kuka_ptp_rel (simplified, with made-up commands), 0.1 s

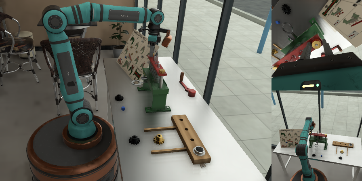R joints -10 -14 109 0 85 31, 509 76 260, 0 0 -100, 36 93 0, 38. Base. Camera 156 -1301 810, 16 85 -50, 99 -16 5

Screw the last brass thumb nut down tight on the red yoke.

PTP_REL {A1 -0.03, A2 0.03, A3 -0.01, A4 -0.10, A5 0.01, A6 -11.69}
